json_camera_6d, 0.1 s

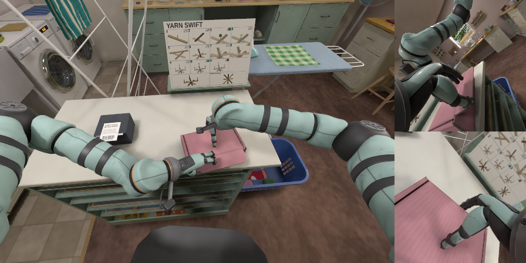R 53 14 607, 0 73 69, -17 -68 72, 81, tips 13 -10 103, 17 81 106, 3 90 105. L 27 114 504, 43 35 83, -75 66 12, 45, tips 13 -10 105, 18 -68 105, 3 -68 105. Base. Camera 550, 0 -62 -78
{"right": {"position": [0.053, 0.014, 0.607], "rotation": [-0.985, 0.120, -0.124, -0.172, -0.677, 0.716], "gripper": 0.081, "thumb": [0.013, -0.010, 0.103], "index": [0.017, 0.081, 0.106], "middle": [0.003, 0.090, 0.105]}, "left": {"position": [0.027, 0.114, 0.504], "rotation": [0.505, 0.671, -0.543, -0.746, 0.656, 0.117], "gripper": 0.045, "thumb": [0.013, -0.010, 0.105], "index": [0.018, -0.068, 0.105], "middle": [0.003, -0.068, 0.105]}, "base": [0.000, 0.000, 0.000]}

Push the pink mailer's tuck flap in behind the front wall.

{"right": {"position": [0.053, 0.015, 0.607], "rotation": [-0.985, 0.122, -0.126, -0.175, -0.675, 0.717], "gripper": 0.080, "thumb": [0.012, -0.011, 0.103], "index": [0.018, 0.075, 0.107], "middle": [0.003, 0.090, 0.105]}, "left": {"position": [0.027, 0.123, 0.499], "rotation": [0.504, 0.673, -0.542, -0.746, 0.655, 0.120], "gripper": 0.043, "thumb": [0.008, -0.013, 0.104], "index": [0.018, -0.068, 0.106], "middle": [0.003, -0.069, 0.105]}, "base": [0.000, 0.000, 0.000]}
